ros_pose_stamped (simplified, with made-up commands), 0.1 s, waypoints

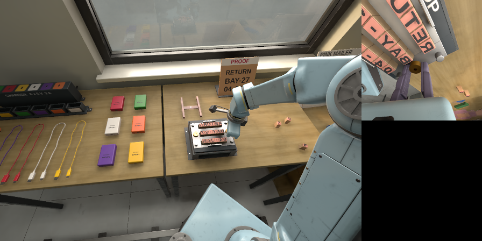R 389 272 84, 1 0 -100, 92 40 1, 22. Base. Camera -3 230 628, 45 35 -82, 62 -78 0
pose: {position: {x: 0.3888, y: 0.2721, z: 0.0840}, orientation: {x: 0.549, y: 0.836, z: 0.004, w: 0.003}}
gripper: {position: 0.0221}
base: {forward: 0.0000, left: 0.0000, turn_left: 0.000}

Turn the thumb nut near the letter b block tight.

pose: {position: {x: 0.3881, y: 0.2666, z: 0.0840}, orientation: {x: 0.702, y: 0.712, z: 0.003, w: 0.004}}
gripper: {position: 0.0323}
base: {forward: -0.0002, left: 0.0001, turn_left: 0.000}
